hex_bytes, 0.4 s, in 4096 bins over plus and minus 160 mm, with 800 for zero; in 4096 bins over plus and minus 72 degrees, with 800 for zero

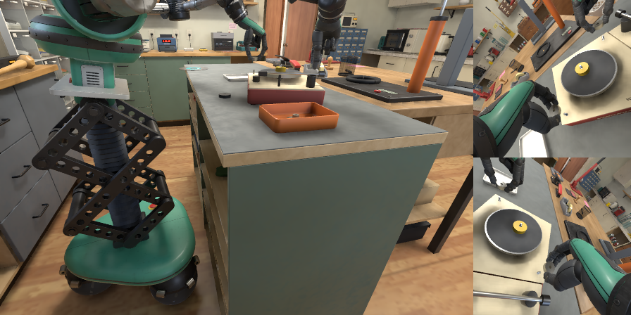R 250 82 793, -1 100 0, 30 0 95, 17, tips 16 31 124, 23 64 126, 6 61 126, -10 43 56, -22 42 51. L 71 79 988, 0 100 7, -98 1 -18, 18, tips 15 -30 124, 24 -63 125, 6 -61 125, -10 -43 56, -22 -42 51. Base. Camera 1057, 1 47 88, 100 -1 0

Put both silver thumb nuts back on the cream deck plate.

8037EC856800800800FB08008008008008008008008008008008008008008008007FF8048548008157FEF77800800800800800800800800800800800800800800800800800800
